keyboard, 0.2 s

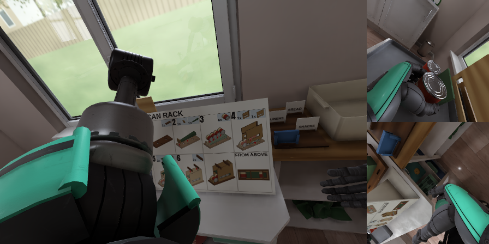R 254 398 226, -95 21 23, 27 92 27, 96, tips 15 -12 123, 21 106 124, 4 106 125, -13 107 122, -28 104 102. L -459 416 485, -21 30 93, 96 -13 26, 62, tips 15 -7 124, 20 -84 126, 3 -85 125, -13 -86 122, -27 -88 110. Base. Head 63 27. Camera 519, -14 54 83, 97 25 0

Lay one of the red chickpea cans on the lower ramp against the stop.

L> d1 r13 w5 q6 l6 x14
